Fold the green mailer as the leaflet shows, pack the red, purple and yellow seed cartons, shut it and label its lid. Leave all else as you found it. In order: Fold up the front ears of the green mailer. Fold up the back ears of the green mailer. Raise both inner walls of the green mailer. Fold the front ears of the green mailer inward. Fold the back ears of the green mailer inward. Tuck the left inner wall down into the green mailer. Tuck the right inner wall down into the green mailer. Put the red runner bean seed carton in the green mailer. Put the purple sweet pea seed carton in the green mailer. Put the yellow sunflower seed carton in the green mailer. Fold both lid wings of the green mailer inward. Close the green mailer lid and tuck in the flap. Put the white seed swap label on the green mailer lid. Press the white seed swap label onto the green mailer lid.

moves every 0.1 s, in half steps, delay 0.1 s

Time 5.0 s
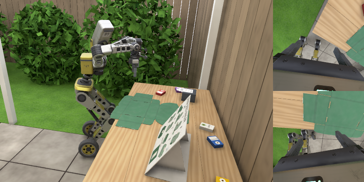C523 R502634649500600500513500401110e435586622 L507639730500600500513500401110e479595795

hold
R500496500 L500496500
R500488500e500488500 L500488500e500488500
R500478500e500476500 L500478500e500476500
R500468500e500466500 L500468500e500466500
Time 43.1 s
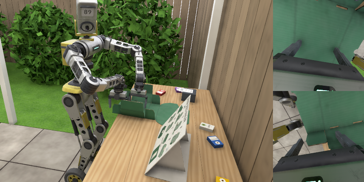C523 R477677577500600500597500476110e443608515 L511684603496599487403500524110e504594672

R500520500 L500520500
R500512500 L500518500
R503506499 L499524502
R511502496 L499526502
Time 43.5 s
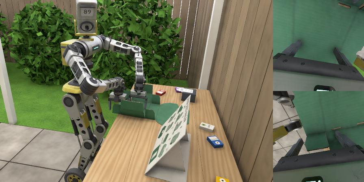C523 R477680577500600500597500476110e443609516 L511685603497599486403500524109e504595672

R518498496
R520492497
R518490496
R518484496499500497500
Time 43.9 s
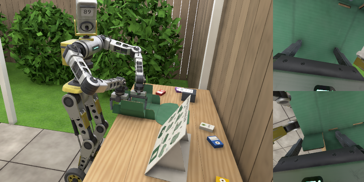C523 R480679576500600500597500476110e444609516 L511685603497599487403500524109e504595672

R521476495498500495500
R527470491498500490500
R531466491497502487500
R540464491496502487500
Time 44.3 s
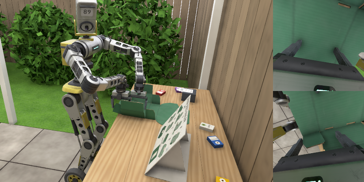C523 R484672576505600499597495476110e445606515 L512685602497599487403500524110e504595672

R549464491495500484500
R497506501501500503500 L503502499500500500500
hold
hold
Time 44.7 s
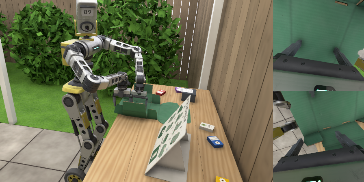C523 R485671576505600499597495476110e445606516 L512685602497599487403500523110e504595672

hold
hold
R488504494502494505500 L500500500
R476506490502490510500 L500498500
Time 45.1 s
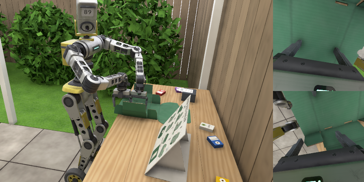C523 R484671575504600499597496478110e445605515 L512685602497599487403500523110e504595672

R476516494501492507500 L501498498500496500500
R484528501 L504500496499492502500
R493532501 L504506496
R503528499 L501510498500498500500
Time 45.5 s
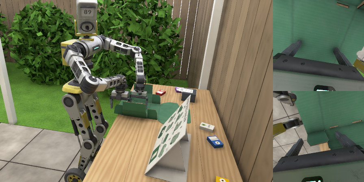C523 R480676575501600499598499481110e443607515 L513685602497599486402499520109e504596671

R513516497 L500516500
R518504496 L500520500
R518498496
R515494497
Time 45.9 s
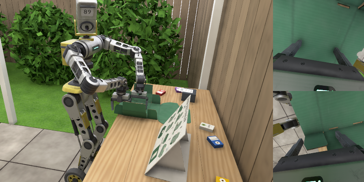C523 R483678574501600499598499481110e444608516 L513685602497599487402500520109e504596671

R517486497501500498500
R517480497500500496500
R522474496497500492500
R528470494498500490500
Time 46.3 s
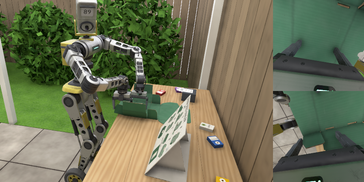C523 R486674574503600499598497481110e445606515 L513685602498599487402500519110e504596671

R537468494498500486500 L499520502
R546468494497500483500
R555470494497502483500
R560478492497502485500
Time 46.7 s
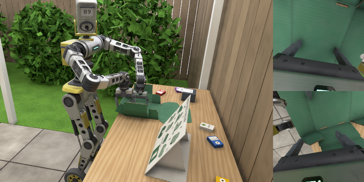C523 R493666573512599498597487481110e446603515 L513685601498599486402500519110e504596671

R565490491497500487500
R568504490e523494516
R564522490e522498518
R556532488
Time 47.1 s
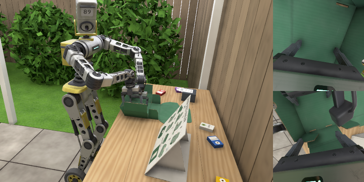C523 R506664572516599497597484481110e452601518 L513685601498599486402500519110e504596671

R531530491
R510526494
hold
hold
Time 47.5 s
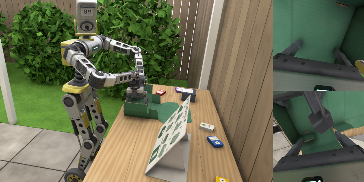C523 R511665571516599497597484481109e453601520 L513685601498599486402500519110e504596671

L496500503
L499478502
L508444497500498504500
L513420497501496507500e509456513
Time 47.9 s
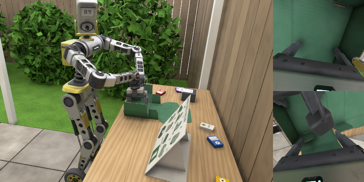C523 R511665571516599497597484481109e453601520 L514679602496599486402499518110e504593673

L500416500501498507500e509448513
L482424504
L456454507
L439490509
